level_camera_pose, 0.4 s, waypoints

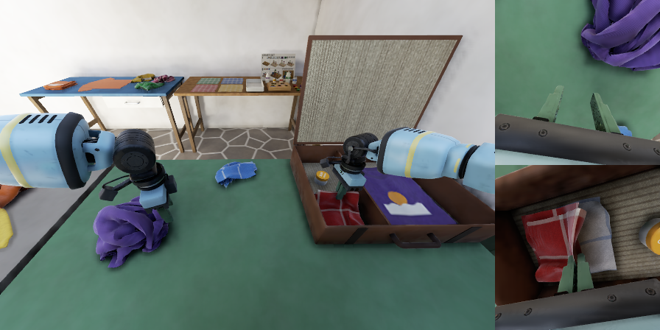R 342 493 388, -1 99 -13, -1 13 99, 3. L -226 408 268, 0 100 0, -35 0 94, 45. Base. Head 0 41. Camera 1377, 0 66 75, 100 0 0
R585623347499599487499513599003 L444602317500600500465500594045 B500500500 E500500

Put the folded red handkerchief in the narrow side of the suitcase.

R585630352499598481499519598000
